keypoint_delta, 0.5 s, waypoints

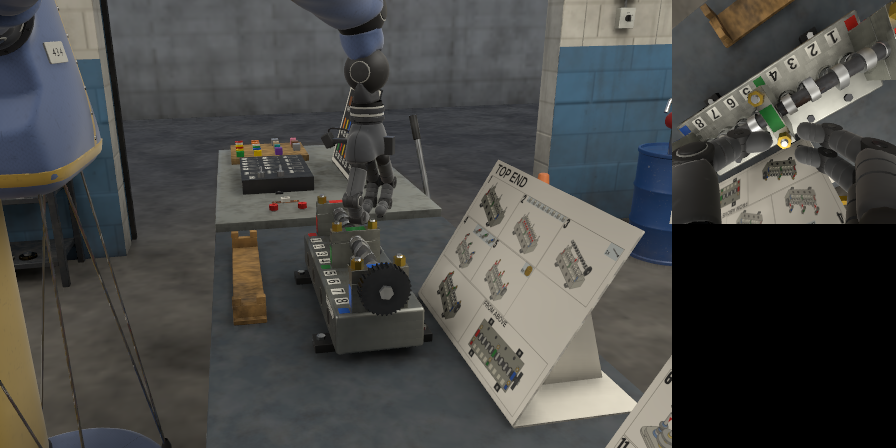R 53 340 1055, 1 100 0, 42 -1 91, 27, tips 0 -25 159, 15 24 160, -15 24 160. Base. Camera 513, -1 31 95, 100 2 0

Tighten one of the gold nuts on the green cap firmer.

R501512499501499505499499496t500500500i500500500m500500500 B500500500
